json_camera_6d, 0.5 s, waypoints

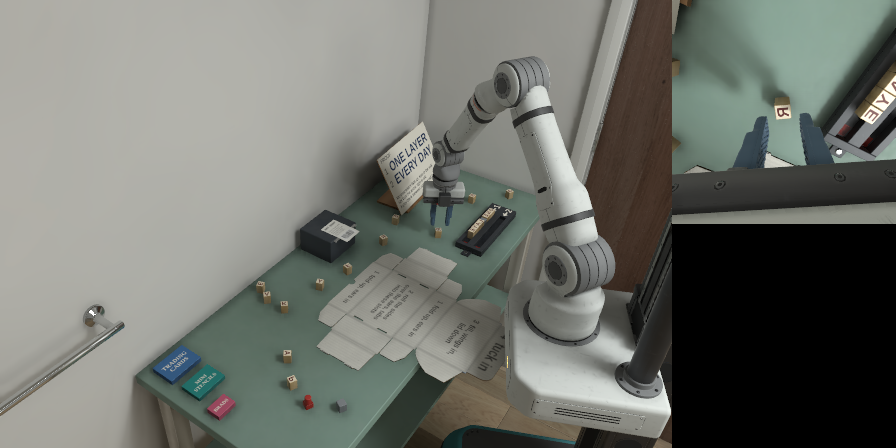R 300 -10 1818, 0 81 58, 100 3 -3, 31. Base. Camera 1123, 1 -81 -59
{"arm": {"position": [0.300, -0.010, 1.818], "rotation": [0.045, -0.581, 0.813, 0.999, 0.028, -0.035], "gripper": 0.031}, "base": [0.000, 0.000, 0.000]}

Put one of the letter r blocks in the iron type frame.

{"arm": {"position": [0.299, 0.015, 1.836], "rotation": [0.033, -0.582, 0.812, 0.999, 0.024, -0.024], "gripper": 0.031}, "base": [0.000, 0.000, 0.000]}
